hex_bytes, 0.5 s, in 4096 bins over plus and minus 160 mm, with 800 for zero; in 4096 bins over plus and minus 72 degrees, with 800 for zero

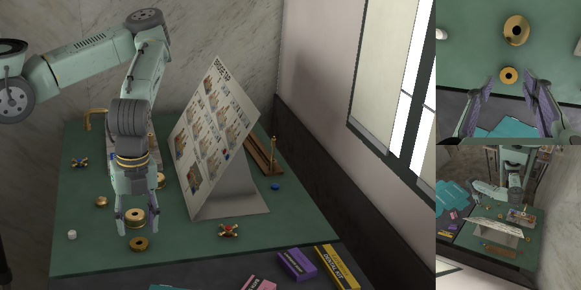R -154 637 858, 0 100 0, 93 0 37, 53. Base. Camera 1456, 1 46 89, 100 -2 0

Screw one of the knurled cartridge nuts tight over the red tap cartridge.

7D67EC8AE8058017DE8F5800800800
